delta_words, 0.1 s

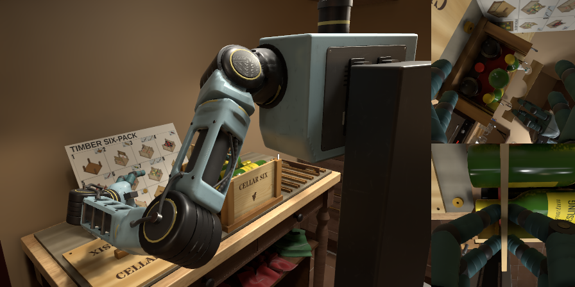R 16 306 953, 0 100 0, 70 0 71, 0, tips 18 -7 130, 19 9 130, -19 8 131, -19 -7 130. L -216 367 799, 31 31 90, -28 -87 40, 100, tips 19 58 131, 19 -58 131, -19 -58 131, -19 58 131. Base. Camera 533, -1 27 96, 100 3 0

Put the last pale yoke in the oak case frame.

R left 3 down 17 near 4 tipaway 0t500522487i500465474m500464473r500534474 L right 0 tipaway 0 open 1t500500500i500500500m500500500r500500500 B500500500
